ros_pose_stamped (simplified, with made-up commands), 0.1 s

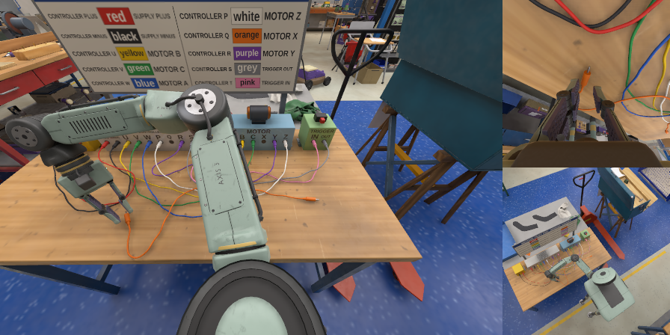R 475 373 46, -27 -31 -91, 75 -66 0, 24. Base. Head 0 46. Camera 236 0 476, 69 0 -72, 0 -100 0
pose: {position: {x: 0.4750, y: 0.3727, z: 0.0456}, orientation: {x: 0.890, y: 0.404, z: -0.191, w: 0.089}}
gripper: {position: 0.0242}
base: {forward: 0.0000, left: 0.0000, turn_left: 0.000}
head: {pan: 0.002, tilt: 0.807}

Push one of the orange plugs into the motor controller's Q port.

pose: {position: {x: 0.4725, y: 0.3698, z: 0.0522}, orientation: {x: 0.903, y: 0.410, z: -0.120, w: 0.057}}
gripper: {position: 0.0269}
base: {forward: -0.0002, left: 0.0000, turn_left: 0.000}
head: {pan: 0.005, tilt: 0.805}
